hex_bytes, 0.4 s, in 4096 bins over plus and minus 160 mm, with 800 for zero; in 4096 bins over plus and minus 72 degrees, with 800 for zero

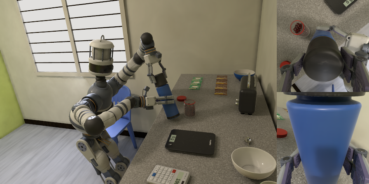R 117 538 1160, 94 15 29, 33 -36 -87, 72. L 76 414 1194, 22 95 -20, -86 9 -50, 72. Camera 655, -4 38 93, 99 10 0

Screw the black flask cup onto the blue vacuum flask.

8008008008008008007B78078048008038047EC3FC
